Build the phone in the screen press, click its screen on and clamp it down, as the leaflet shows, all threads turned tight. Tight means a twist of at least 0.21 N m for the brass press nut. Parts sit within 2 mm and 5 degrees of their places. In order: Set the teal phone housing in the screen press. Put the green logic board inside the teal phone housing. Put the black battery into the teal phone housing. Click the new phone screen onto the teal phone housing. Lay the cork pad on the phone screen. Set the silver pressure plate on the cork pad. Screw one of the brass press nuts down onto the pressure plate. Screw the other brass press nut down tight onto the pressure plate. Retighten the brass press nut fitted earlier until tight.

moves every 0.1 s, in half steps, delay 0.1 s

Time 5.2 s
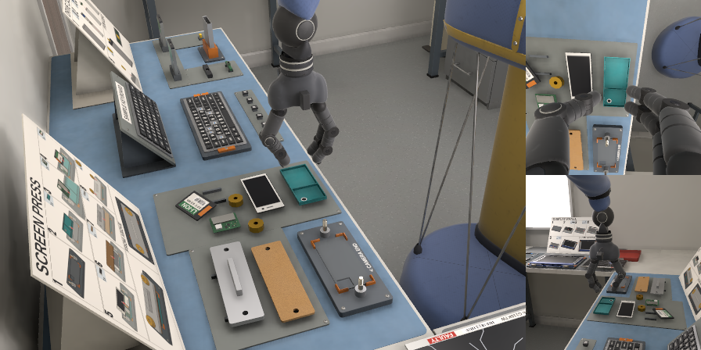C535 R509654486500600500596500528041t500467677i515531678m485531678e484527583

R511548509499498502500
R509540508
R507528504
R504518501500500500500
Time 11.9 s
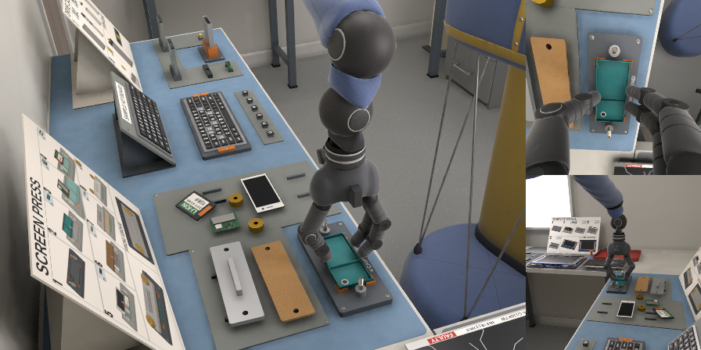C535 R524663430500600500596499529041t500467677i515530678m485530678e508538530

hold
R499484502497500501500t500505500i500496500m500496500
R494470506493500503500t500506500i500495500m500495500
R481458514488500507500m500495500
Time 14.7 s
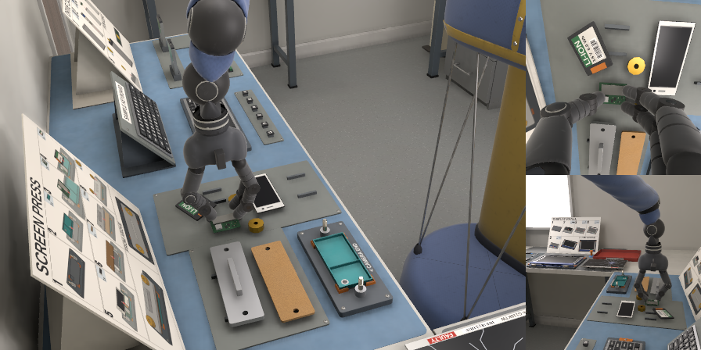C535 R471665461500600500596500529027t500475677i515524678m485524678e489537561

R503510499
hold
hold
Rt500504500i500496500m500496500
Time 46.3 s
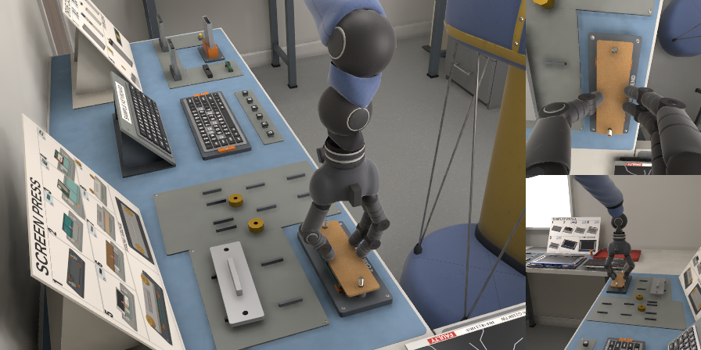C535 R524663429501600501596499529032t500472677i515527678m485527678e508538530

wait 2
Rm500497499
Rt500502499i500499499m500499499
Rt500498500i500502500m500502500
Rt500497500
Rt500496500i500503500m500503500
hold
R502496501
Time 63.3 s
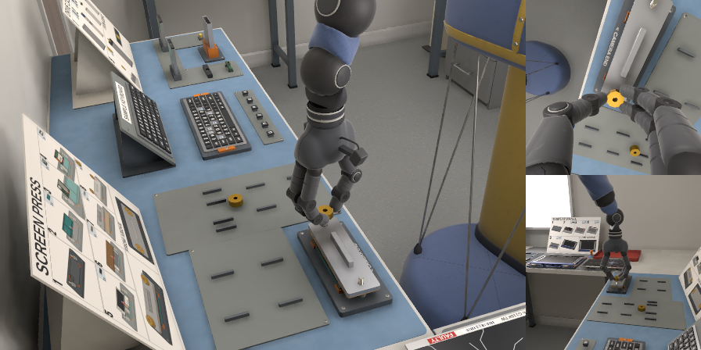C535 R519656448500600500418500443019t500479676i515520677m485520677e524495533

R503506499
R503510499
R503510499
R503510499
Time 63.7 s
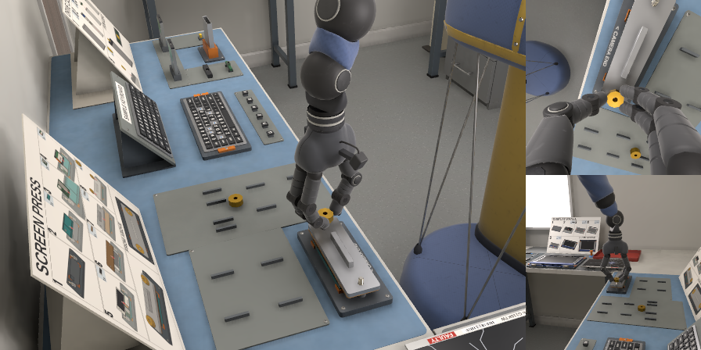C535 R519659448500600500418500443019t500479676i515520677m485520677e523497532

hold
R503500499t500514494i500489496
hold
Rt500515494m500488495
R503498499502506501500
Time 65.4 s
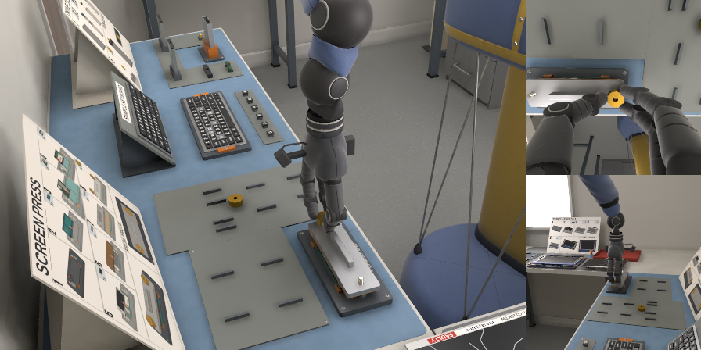C535 R518660447500600500495500600018t500480676i515520677m485521677e503522543

R501500498500602500500
R501500498500604500500e483544508
R501500498502602501500
R503498499501600503500t500513495i500489497m500488496
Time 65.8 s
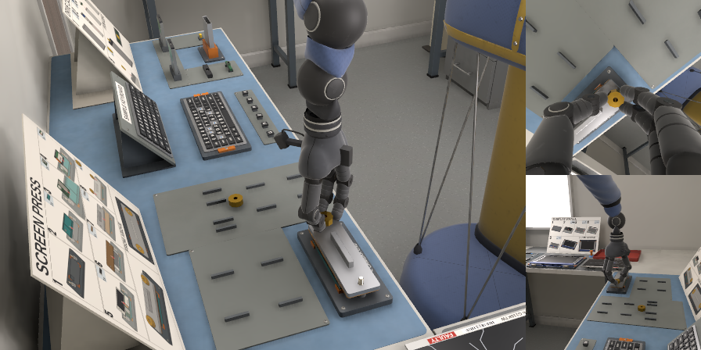C535 R517660447500600500566500575018t500480676i515520677m485521677e499531545

R502498501499602502500t500512495
R502500501500600500500i500490497
R502500501500598500500m500489496
R503500499499596502500e492534504
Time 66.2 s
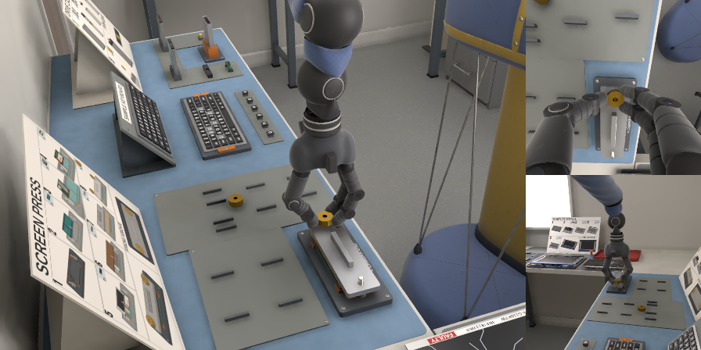C535 R517660447500600500600500509019t500479676i515520678m485520677e495541548

R503500499499596502500
R504498501500598500500
R504500501500598500500
R504500501502596501500
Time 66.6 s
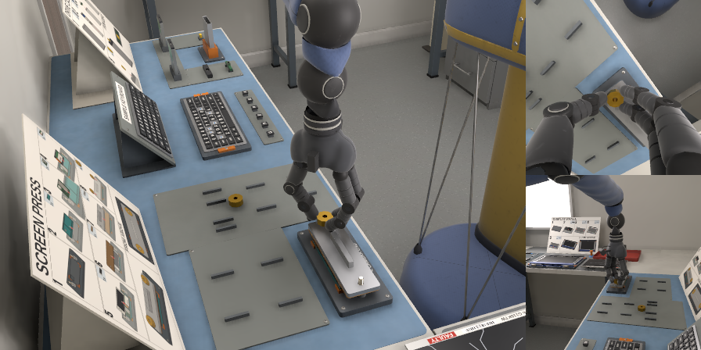C535 R517660448500600500580500439019t500479676i515520677m485520677e493548550

R504498501502596501500e498530499
R506498499500596500500
R506500499499594502500
R506498499499588502500t500514494m500489496e501500498
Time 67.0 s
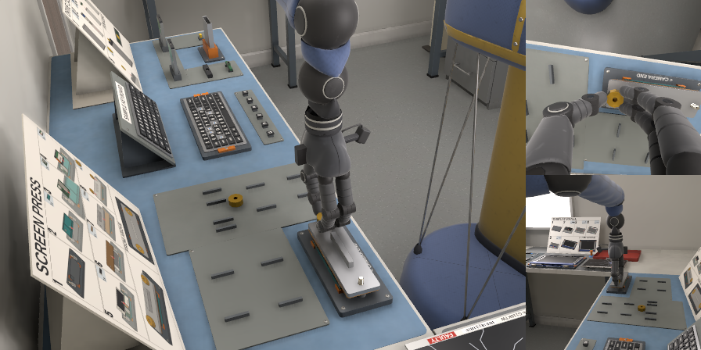C535 R518660448500600500519500402019t500479676i515519677m485520677e492554551

R506500499500588500500e503488495
R506500499500590500500
R506498499500594500500t500516494i500489496m500488496
R506498499500592500500m500487496
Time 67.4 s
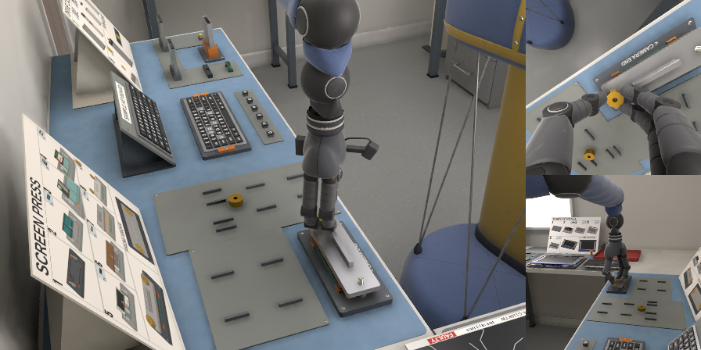C535 R518660448500600500452500412018t500479676i515519677m485520677e492555551

R507498497500588500500
R505498496502576501500
R504500498502546501500
Re503458495
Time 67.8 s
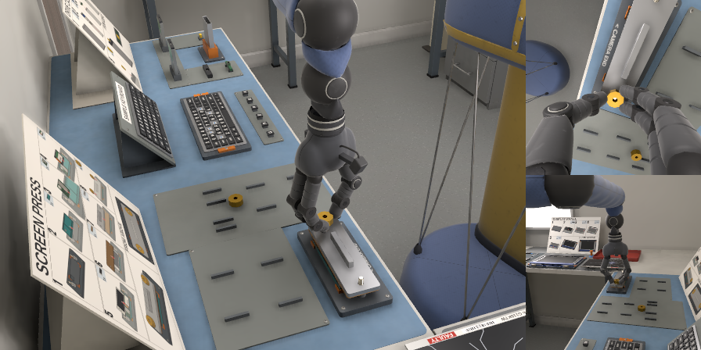C535 R518660448500600500414500449018t500479676i515519677m485520677e493560550

Re504456498
Re504456498
Re504456498
Re504456498
Rt500510496i500493497m500491497e504454498
R503498499500498500500t500503499i500498499m500497499e503446495
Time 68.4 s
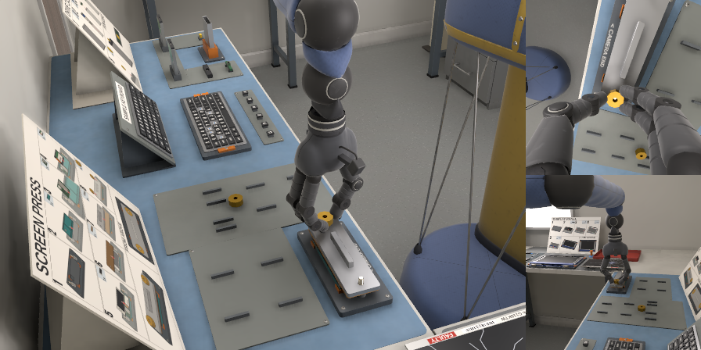C535 R518660448500600500414500449018t500479676i515519677m485520677e493560550

R503496499500488500500t500499500i500501500m500501500e506422494
R503488499500458500500t500498500i500502500m500502500e507440493
R502480501500428500500i500502500m500502500e504452501
R499480502500412500500t500499500e504456501
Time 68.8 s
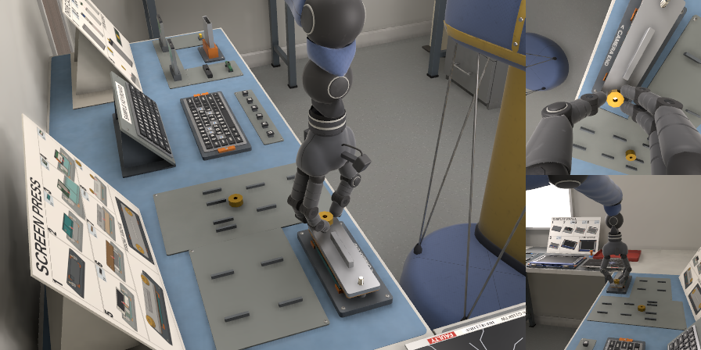C535 R518657448499600500433499426023t500477676i515521677m485523678e494544549

R501492503501408498500t500499500i500502500e506470499
R498490499501406498500t500498500m500501500e507466497
R500496500500402500500t500498501i500502501e508470496
R500498500500404500500
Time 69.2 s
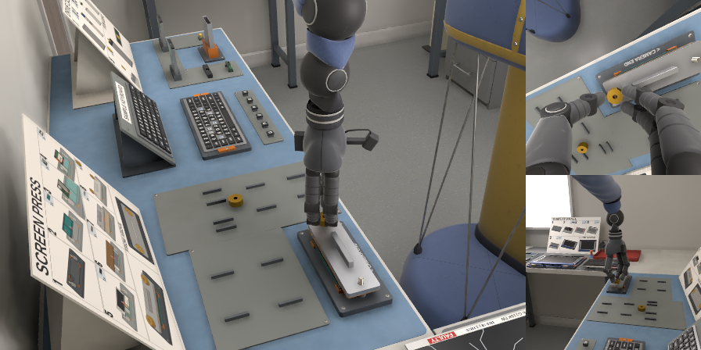C535 R518657448500600500499500400026t500475676i515523677m485523678e496537549

R500498500500404500500m500501501
R498498499500404500500e513464492
R499498497500406500500
R502496497500414500500
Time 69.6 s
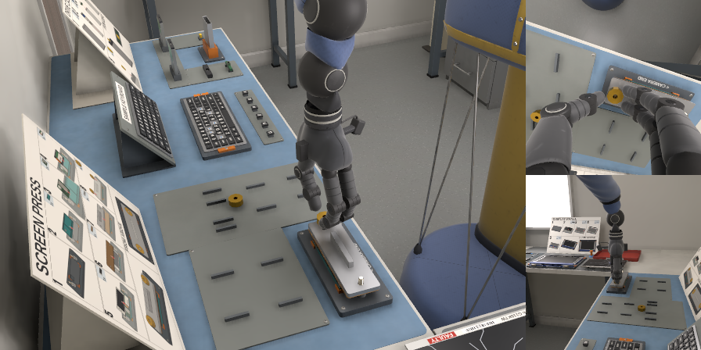C535 R517657448500600500566500425028t500474677i515524678m485525678e498529547

R501498498500416500500e507490493
R499496497500410500500
R499498497500404500500
R502496497500400500500e522466481
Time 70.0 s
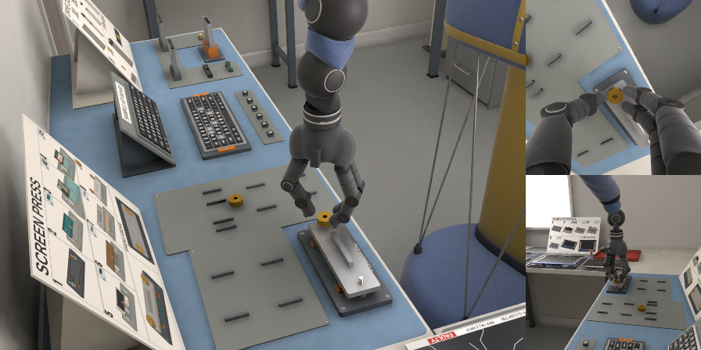C535 R517657447500600500599500483028t500474677i515524678m485525678e501524545

R505498496500398500500
R505498496500400500500e528462480
R504498498500400500500
R504496498500398500500
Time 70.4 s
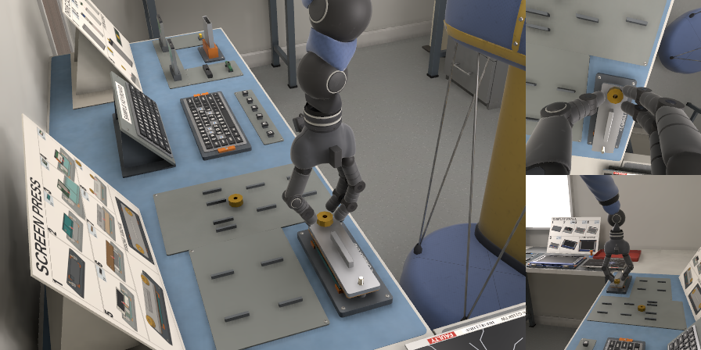C535 R517657447500600500582500558028t500474677i515524678m485525678e507514541

R503498499500398500500e530464479
R506498499500394500500
R506496499500394500500e537462476
R506496499498394499500
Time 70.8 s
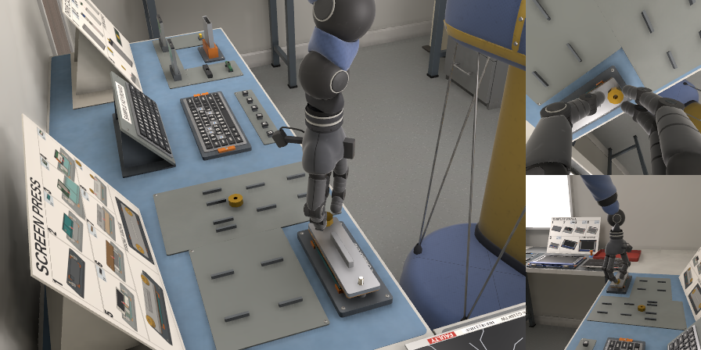C535 R518657447500600501515499599028t500474677i515524678m485525678e514505537

R506496499498394499500e540466476
R506498502500394500500
R506498502500394500500
R503498502500394500500e546470473
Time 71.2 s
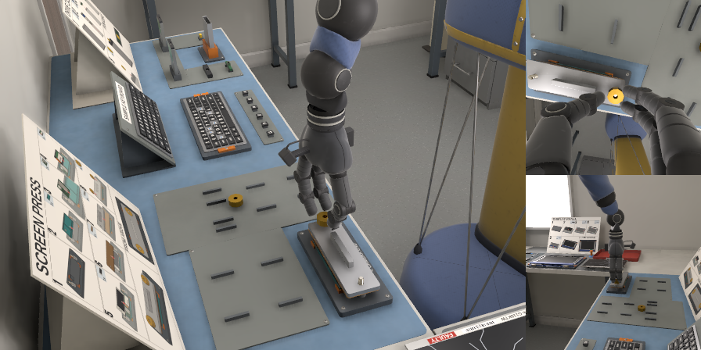C535 R519657447500600500439500579028t500474677i515524678m485525678e524496532

R502498504500394500500
R503496502500396500500
R503500502500400500500e525492483
R503504502500404500500e502506494
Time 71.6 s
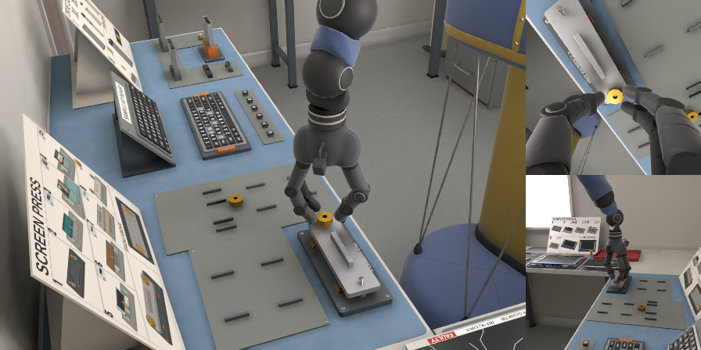C535 R519657447499600500401499512028t500474677i515524678m485525678e533490527

R501508503501408498500e492514497
R499510504501408498500e489516498
R502510504500416500500e489514498
R503504502500452500500e492512497
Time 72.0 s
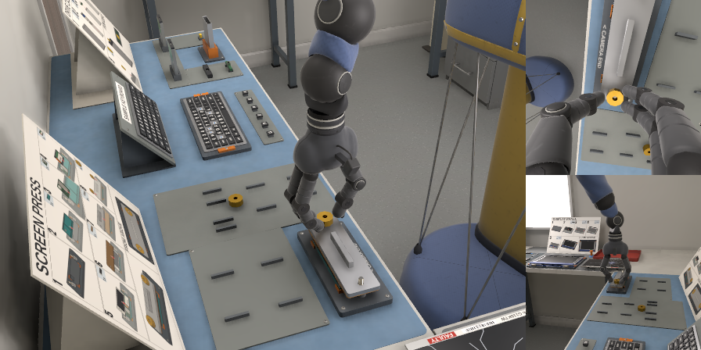C535 R518659448500600500415500447028t500474677i515524678m485525678e532492527

R504500501500484500500
R503498499
hold
hold
Rt500501500i500499500m500498500
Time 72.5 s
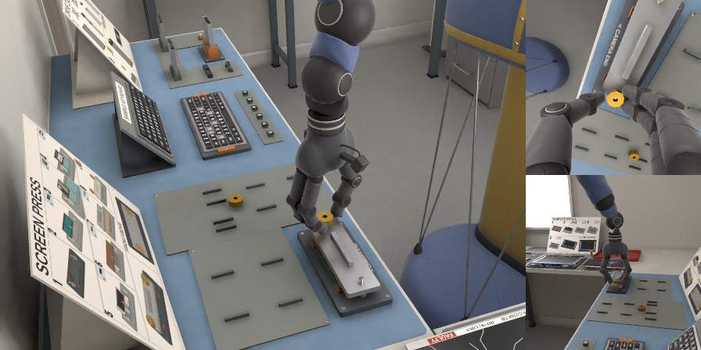C535 R519660448500600500419500441028t500474677i515524678m485525678e532492527

R503498499500502500500t500503499i500498499m500497499e489512502
R503498499500504500500t500513496i500490497m500490497e481516507
R502498501500504500500t500503499i500497499m500497499e478518507
R503496499500512500500t500511496i500491498m500490497e476518511
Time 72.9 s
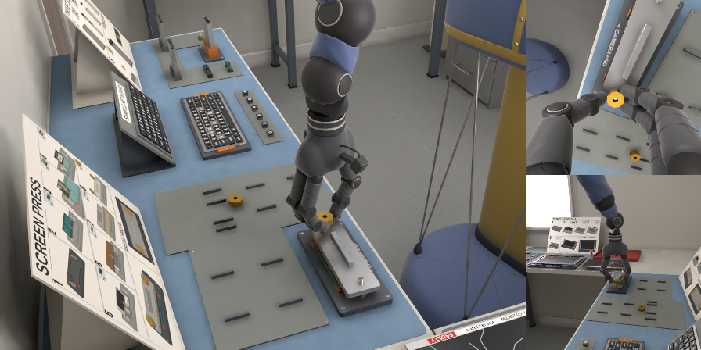C535 R519660448500600500418500442021t500479676i515521677m485522678e529494528

R503496499500548500500t500516494i500488496m500485495
R504496498500586500500
R502496497499602502500t500517493i500487495m500484494
R502496497501604503500t500518493i500485495m500483494
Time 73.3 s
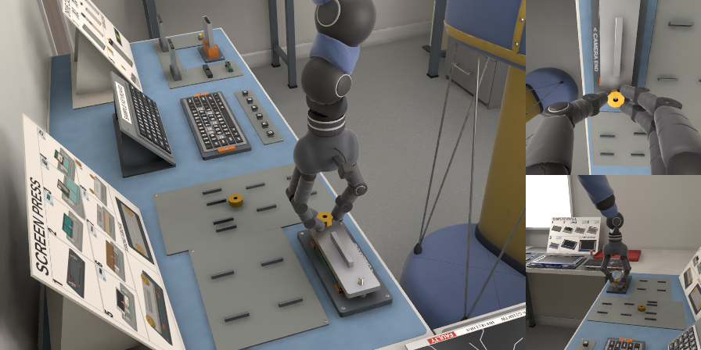C535 R519660447500600500400500494018t500480676i515520677m485521678e521500533

R502496497500604500500
R502498497500606500500t500517493i500487496m500485495
R499496497500604500500t500515494i500488496m500486495
R501496496500606500500t500514494i500489496m500487496
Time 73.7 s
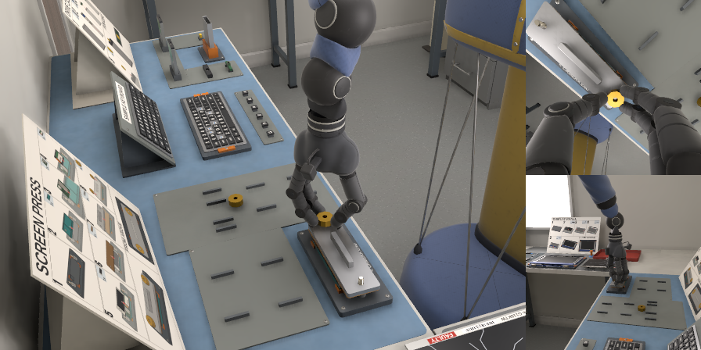C535 R518660447500600500426500568018t500480676i515520677m485521678e511509538

R499498497502604501500t500514495i500490497m500488496e472546510
R499498497502604501500t500513495
R501498498499604502500t500512495i500491497m500489496
R500498500499604502500i500491497
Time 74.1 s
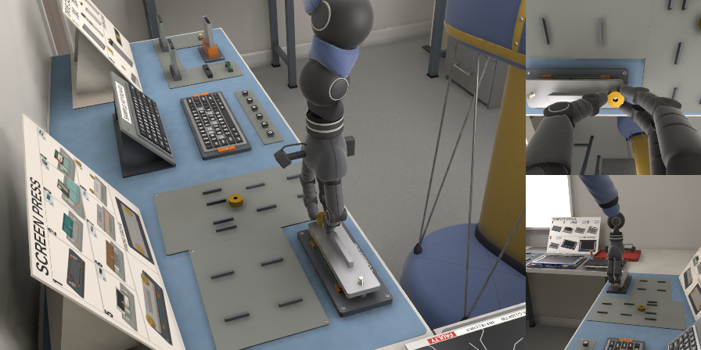C535 R518660447500600500497500600019t500479676i515520678m485521678e504519542

R500498500500600500500t500511496i500492497m500490497e480544508
R500496500500600500500
R500498500502598501500
R500498500502592501500i500491497e487536506
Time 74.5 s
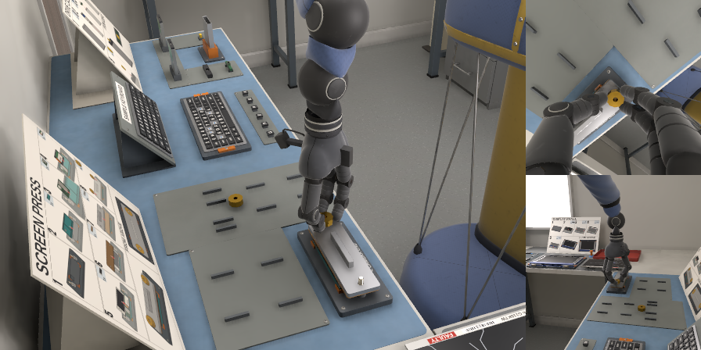C535 R517660447500600500567500574019t500479676i515520678m485521678e500529545

R502498501500584500500e493520503
R502498501500588500500
R502498501500594500500
R502498501499596502500e487536508
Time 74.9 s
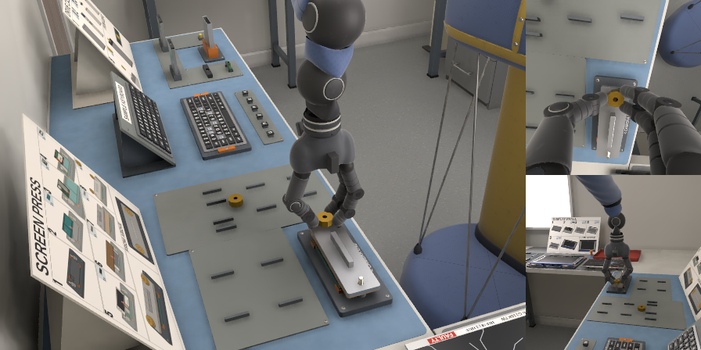C535 R517660447500600500599500515019t500480676i515520678m485521678e497535547

R503498502502596501500
R503498502502596501500t500510496i500492497
R503498502500596500500
R503498502500596500500e492536504
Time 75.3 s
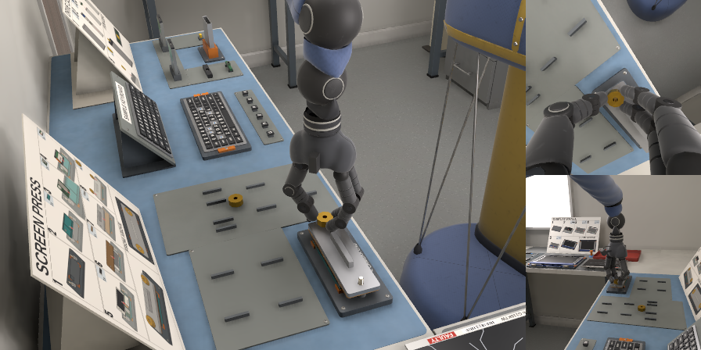C535 R517660448500600500583500445019t500479676i515520678m485521678e494543549

R504498501502596501500
R504498501502596501500
R504498501499596502500
R504498501499594502500t500511496i500491497e495530504
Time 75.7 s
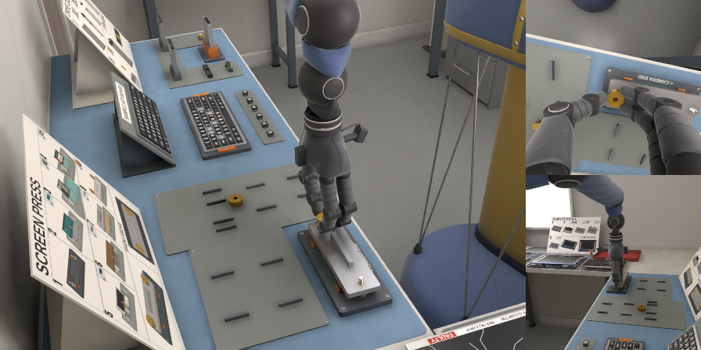C535 R517660448500600500524500403019t500479676i515520677m485521678e493550551

R506496499500594500500
R506498499500592500500
R506498499500588500500e502516497
R506498499502588501500e503504495
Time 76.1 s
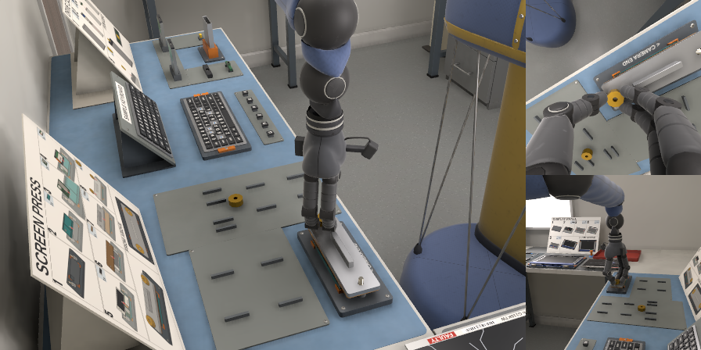C535 R518660448500600500456500410019t500479676i515520677m485521678e492555551

R506498499502590501500
R504496498500584500500
R504498498500550500500
R503496499500516500500
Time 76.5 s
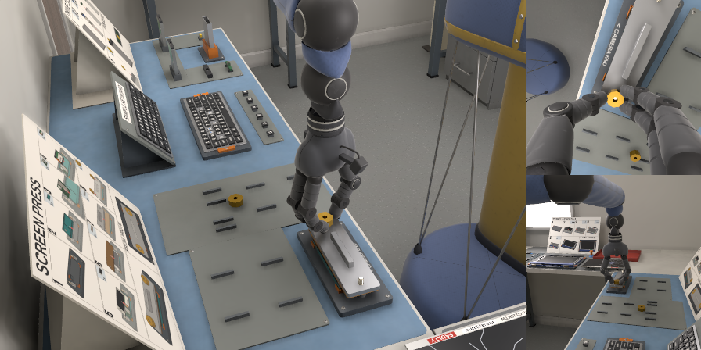C535 R518660448500600500415500447019t500479676i515520677m485521678e492558551

hold
hold
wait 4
R503494499500498500500t500508497i500494498m500493497e499490497
R503492499500490500500t500502499i500498499m500498499
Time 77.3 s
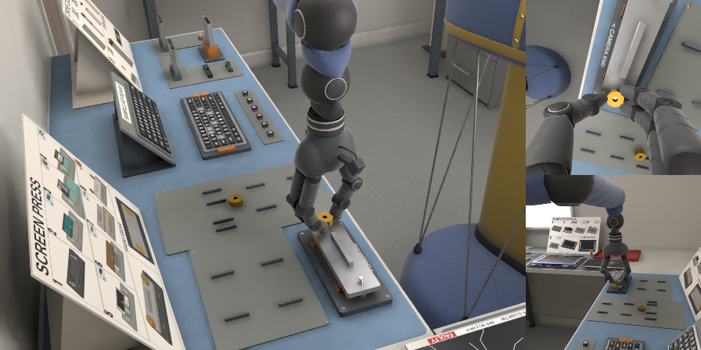C535 R518660448500600500415500448019t500479676i515520677m485521678e492557551

R502486501499462502500t500499500i500501500m500501500e503454495
R502480501500432500500t500498500i500502500m500502500e505442496
R502480501500416500500t500497500i500502500m500503500e505456496
R502494504500408500500m500503500e504476498
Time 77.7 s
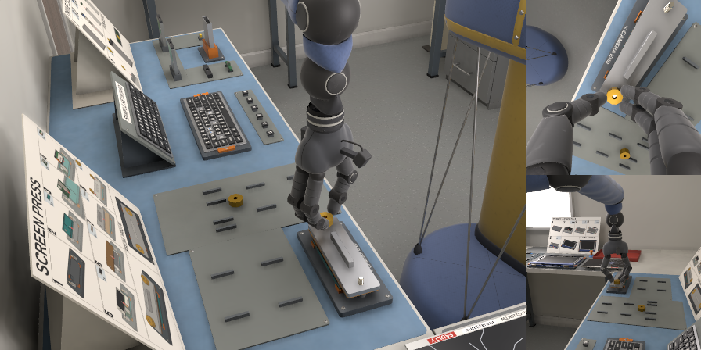C535 R518658448500600500439500421022t500477676i515522678m485522678e493548550

R497490501500404500500i500502500
R499498502501404498500t500499500
R501496498500404500500e508472491
R498496499500402500500t500499500
